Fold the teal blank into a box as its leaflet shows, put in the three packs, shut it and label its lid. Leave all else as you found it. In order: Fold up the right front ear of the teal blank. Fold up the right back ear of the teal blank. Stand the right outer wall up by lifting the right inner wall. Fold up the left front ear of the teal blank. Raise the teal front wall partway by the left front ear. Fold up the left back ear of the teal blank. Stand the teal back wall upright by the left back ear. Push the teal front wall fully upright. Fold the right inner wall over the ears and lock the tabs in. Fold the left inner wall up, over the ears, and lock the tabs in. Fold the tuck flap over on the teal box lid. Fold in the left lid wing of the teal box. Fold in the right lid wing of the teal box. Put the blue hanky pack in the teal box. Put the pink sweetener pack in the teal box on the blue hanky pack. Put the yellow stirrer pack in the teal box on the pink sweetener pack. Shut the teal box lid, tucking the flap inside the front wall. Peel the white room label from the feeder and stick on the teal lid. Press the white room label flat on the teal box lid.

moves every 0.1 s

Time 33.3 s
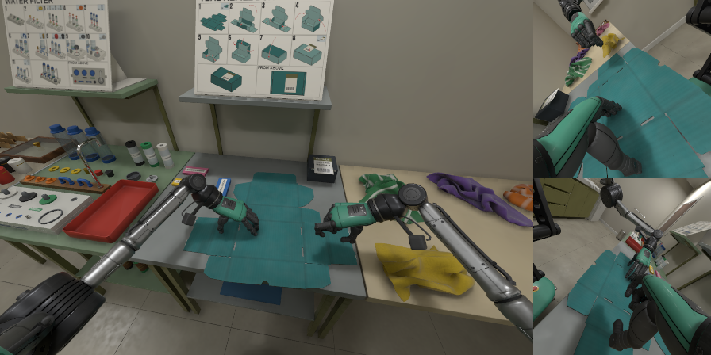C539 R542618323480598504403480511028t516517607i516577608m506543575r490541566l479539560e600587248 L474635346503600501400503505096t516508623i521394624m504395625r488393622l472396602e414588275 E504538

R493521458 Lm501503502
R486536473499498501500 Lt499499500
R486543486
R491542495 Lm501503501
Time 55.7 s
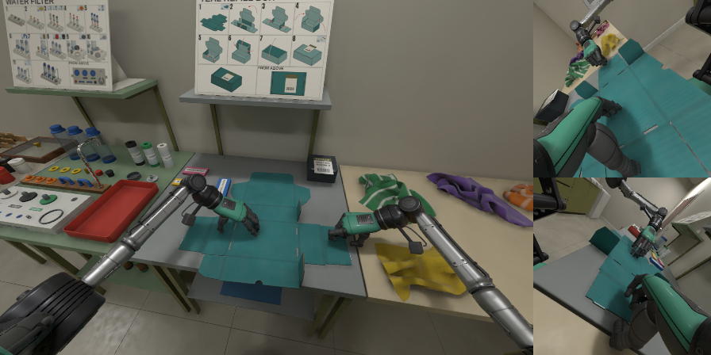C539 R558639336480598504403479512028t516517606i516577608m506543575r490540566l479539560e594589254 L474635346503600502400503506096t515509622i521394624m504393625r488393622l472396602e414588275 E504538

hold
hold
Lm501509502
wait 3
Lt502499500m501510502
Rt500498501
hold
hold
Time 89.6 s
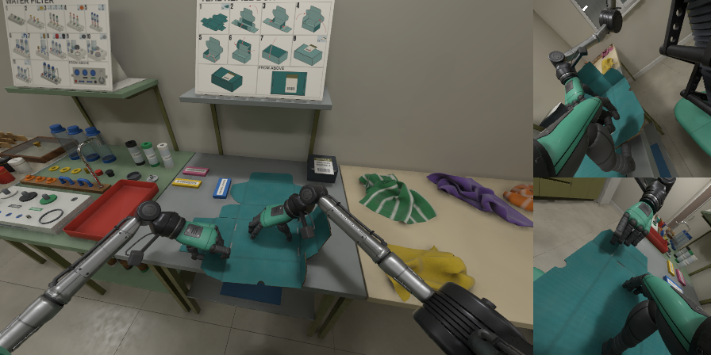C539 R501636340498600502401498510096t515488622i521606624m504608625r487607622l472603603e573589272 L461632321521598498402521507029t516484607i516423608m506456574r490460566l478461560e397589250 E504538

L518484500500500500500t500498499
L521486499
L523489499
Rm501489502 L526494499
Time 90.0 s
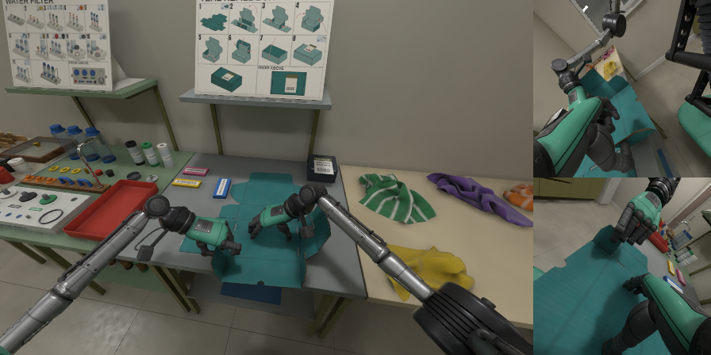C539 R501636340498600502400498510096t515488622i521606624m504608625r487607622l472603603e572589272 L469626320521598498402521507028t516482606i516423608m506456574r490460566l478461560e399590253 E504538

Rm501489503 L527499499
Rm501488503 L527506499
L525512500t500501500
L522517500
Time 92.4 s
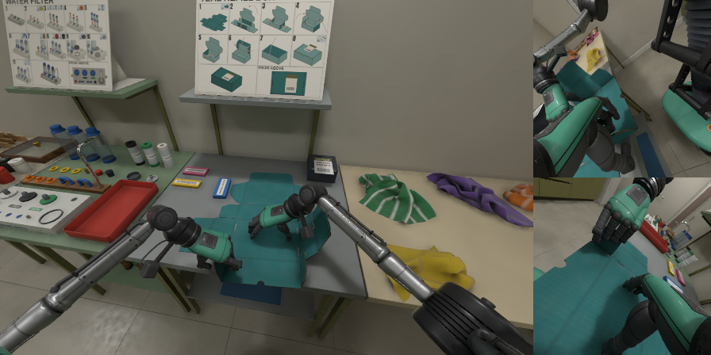C539 R501636340498600502400497510096t515488622i521606624m504607625r487607622l472603603e572589272 L466631313501600500400501508029t516483607i516423608m506456574r490460566l478461560e395588250 E504538

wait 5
Rm501484503
hold
hold
hold
hold
Rm501483502 Lt501496500i501504500
Lt501495500i501505500
Li501505500
Lt500497500i500505500
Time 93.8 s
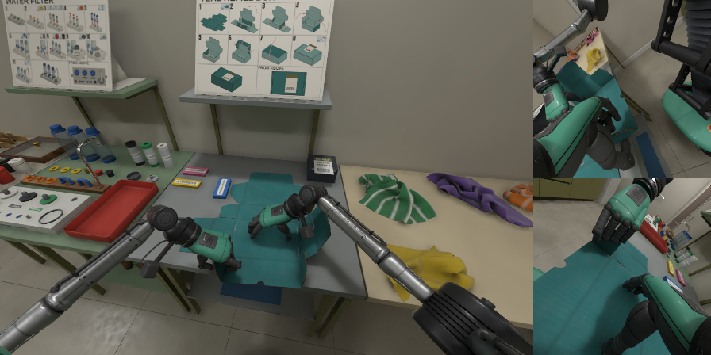C539 R500636340497600502401497510096t515487622i521606624m504607625r487607622l472603603e572589272 L466631313501600500400501508022t517479607i517428608m506456574r490460566l478461560e395588250 E504538

Li500505500
Lt500498500i500505500
Li501505500
Lt501497500i501505500
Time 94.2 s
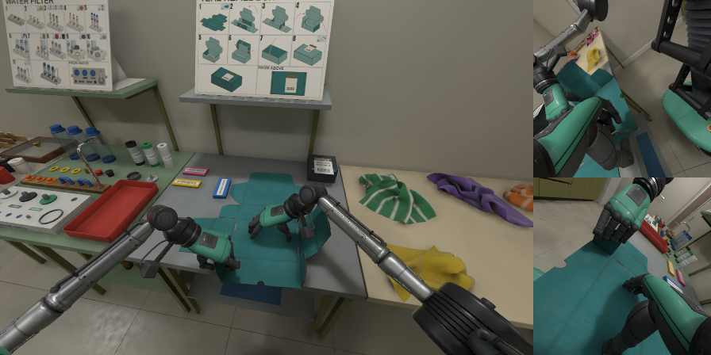C539 R500636340497600502401497510096t515487622i521606624m504607625r487607622l472603603e572589272 L466631313501600500400501508017t517477607i517434608m506456574r490460566l478461560e395588250 E504538

Lt501496500i501505500
Lt500496500i500505500
Lt500496500i500505500
Lt500496500i500505500
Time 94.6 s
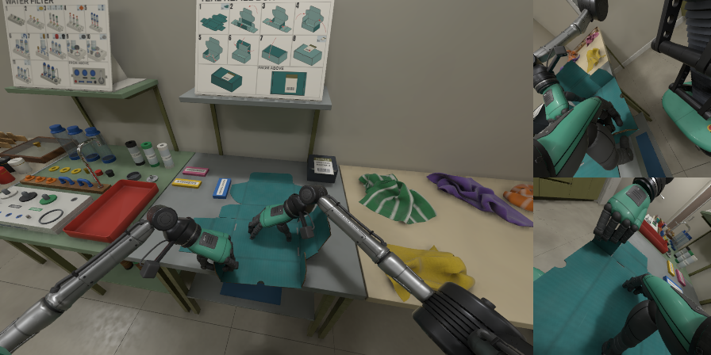C539 R500636340497600502401497510096t515487622i521606624m504607625r487607622l472603603e572589272 L466631313501600500400501508009t517472607i518440608m506456574r490460566l478461560e395588250 E504538

Lt500496500i500505500
Rm501482502 Lt500496500i500505500
Lt501496500i501505500
Lt500500499i500501499
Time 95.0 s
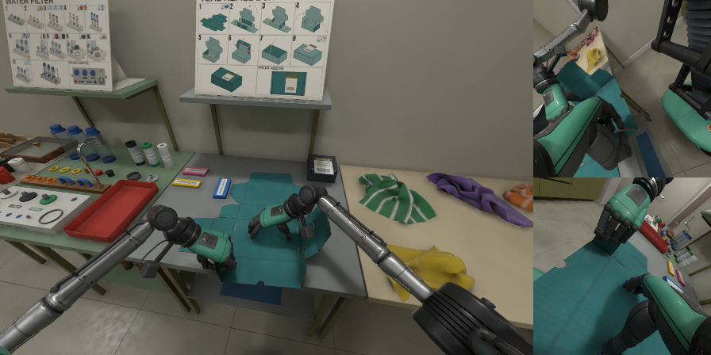C539 R500636340497600502401497510096t515487622i521606624m504607625r487607622l472603603e572589272 L466631313501600500400501508002t517468607i519445608m506456574r490460566l478461560e395588250 E504538

Lt501496497i501504497m500500499r500500499l500500499
Lt501490494i502508494m500500497r500500497l501500497
Lt502484491i503513491
Lm500500497r500500497l501499497
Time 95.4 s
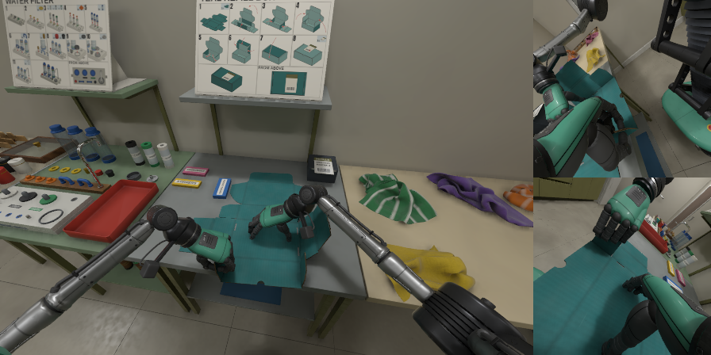C539 R500636340497600502401497510096t516487622i521606624m504606625r487607622l472603603e572589271 L466631313500600500400500508000t518465606i521451604m506456572r490459565l479461557e395588250 E504538

Lt502483491i502511494m500500497r500500497
Lm500500497l500500498
L501500501m500500497r500500497l500500498
Lm500500497r500500497l500500498
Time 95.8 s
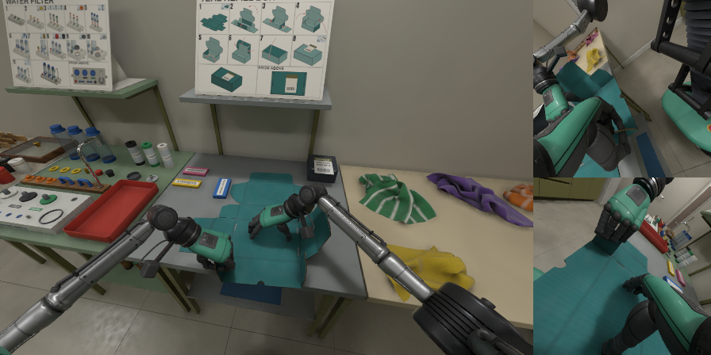C539 R500636340497600502401497510096t516487622i521606624m504606625r487607622l472603603e572589272 L467631312501600500400501508000t517465606i520451605m506456569r490458563l479460555e395588250 E504538

hold
Li503511492m500500497r500500497l500499498
hold
L501499502
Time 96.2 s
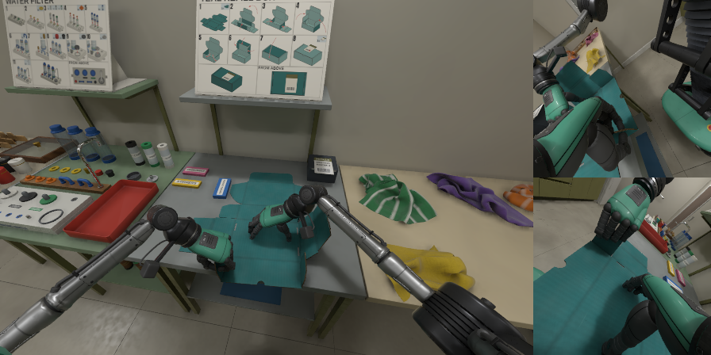C539 R500636340497600502401497510096t516487622i521606624m504606625r487607622l472603603e572589272 L467631312501600500400501508000t517465607i520451606m506455566r490457560l478459552e395588250 E504538

L502495504m500500497r500499498l500499498
L502490507
L503487511m500500497r500499498
L504486515
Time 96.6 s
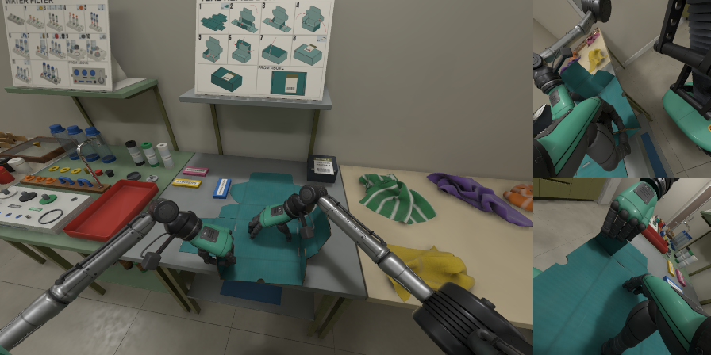C539 R500636340497600502400497510096t516487622i521606624m504606625r487607622l472603603e572589271 L467628315501600500400501508000t517465607i520451606m506454564r490456558l478458551e396588253 E504538

L504485519
L504488524t502483489i503512491r500500498
L504489528t502481489i504515489
L504494531
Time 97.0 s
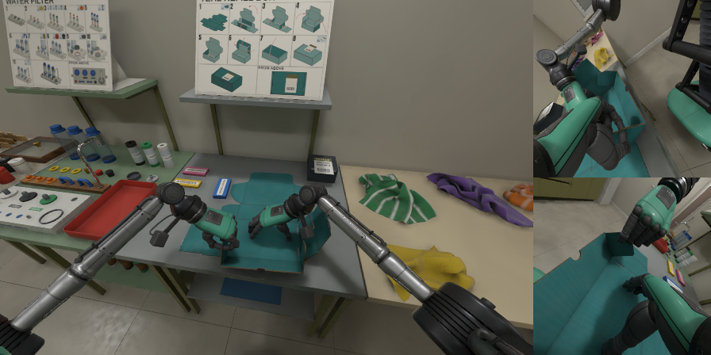C539 R500636340497600502401497510096t516487622i521606624m503606625r487607622l472603603e572589272 L469623325501600500400501508000t518464607i519450608m506455562r490456556l478458551e400588261 E504538

L504501533
L503507532i504516487
L502511529
Rm502484502 L502511522
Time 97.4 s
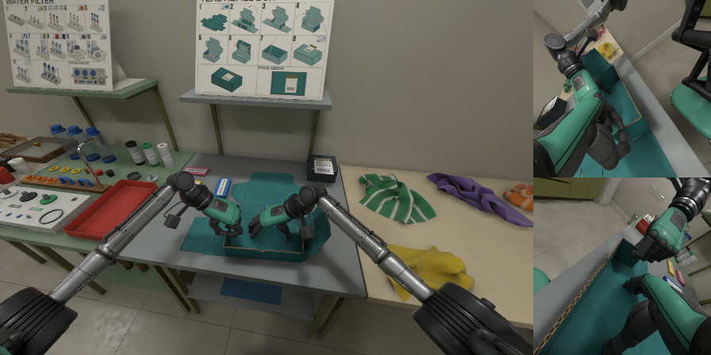C539 R500636340497600502401497510096t516487622i521606624m503606625r487607622l472603603e572589272 L470626337501600500400501508000t518464607i519450608m506455562r490456556l478458550e407588269 E504538

L501507513
hold
hold
L500501503500500501500
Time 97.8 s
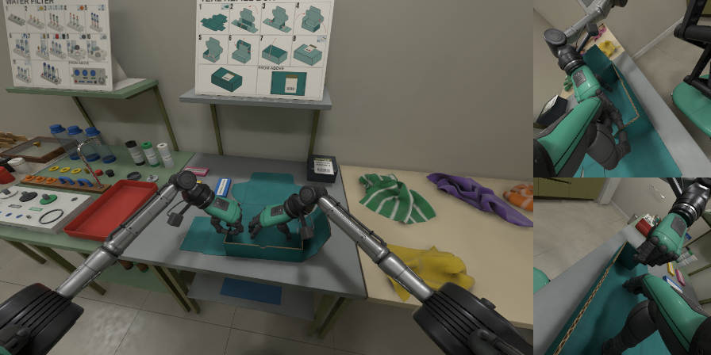C539 R501636340498600502401497510096t516487622i521606624m503606625r487607622l472603603e572589272 L470627338501600500400501508000t518464607i519450608m506455562r490456556l478458550e408588271 E504538

hold
Rm503485502 L501501502
hold
Rm503485503
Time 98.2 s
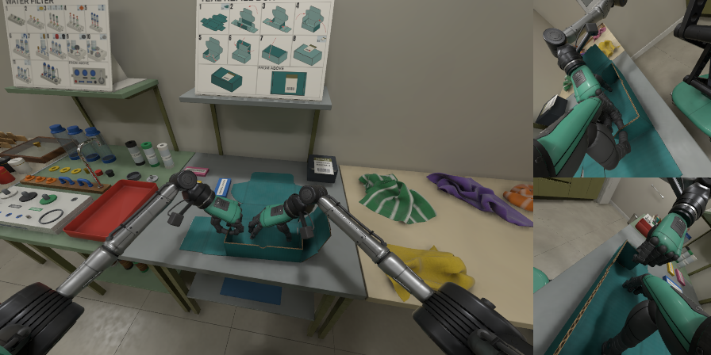C539 R501636340498600502401497510096t516487622i521606624m503606625r487607622l472603603e572589272 L470627338501600500400500508000t518464607i519450608m506455562r490456556l478458550e408588271 E504538

L500502500t500489494i502511492
L500499496t500498499i500502499
L499496492t500501500i500499500
Rm503486502 L498495489t500502500i500498501
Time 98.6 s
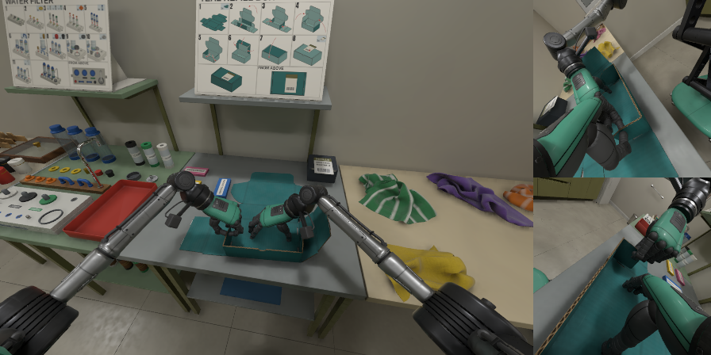C539 R500636340497600502401497510096t516488622i521606624m504606626r487607622l472603603e572589271 L470625336500600500400500508000t518465607i519450608m506455562r490456556l478458550e407588270 E504538

L498490494t500502500i500498501
L497475509500499499500t500503500i499497501
L493468527500498495500t500506500i499490500m500501503r500502502l500501502
L484481540499497489500t499510499i498485499m500502507r500501503l500501503
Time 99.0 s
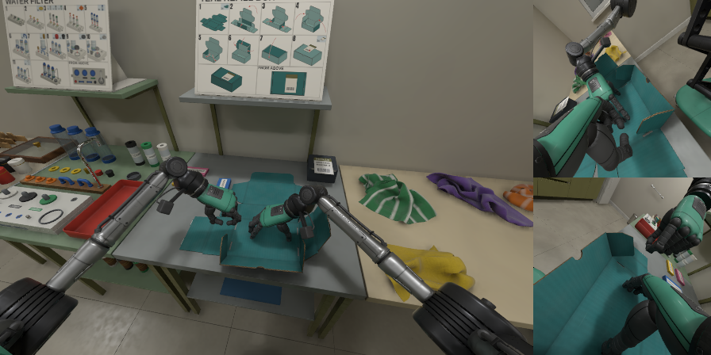C539 R500636340497600502401497510096t516488622i521606624m504606626r487607622l472603603e572589271 L467615342506600501400506506006t518470607i519442609m506456564r490458557l478459552e406585272 E504538

L478500547498495486500t498513500i498483499m500501509r500502507l501502506
L480513549499494488500t497514502i498484499r500500504l500501504
Rm502488502 L485522548500493492500t498509501m500500505r500501502
Rm501491502 L490531545500492496500t499503500m500500503r500500502l500500502
